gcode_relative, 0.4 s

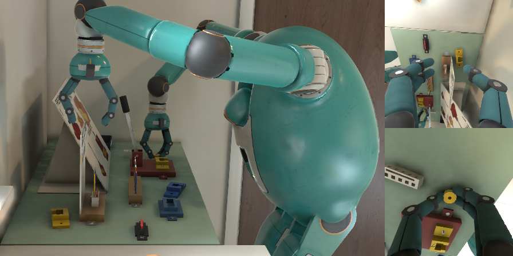R 347 -378 19, 0 0 -100, -95 -32 0, 16, tips 0 -17 145, 12 15 146, -12 16 147. L 544 252 278, 1 -1 -100, 100 1 1, 56, tips 0 37 145, 12 -36 146, -12 -36 146. Base. Camera 482 1584 566, -13 -97 -22, -99 12 5

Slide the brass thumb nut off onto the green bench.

T1 G91 G1 X0.0 Y0.0 Z0.0 A0.0 B0.0 C0.0 S21.4
T1 M100 (thumb) 0.0 -15.0 4.9
T1 M100 (index) 0.0 10.6 2.8
T1 M100 (middle) 0.0 14.5 4.1
T2 G91 G1 X0.0 Y0.0 Z0.0 A0.0 B0.0 C0.0 S56.7
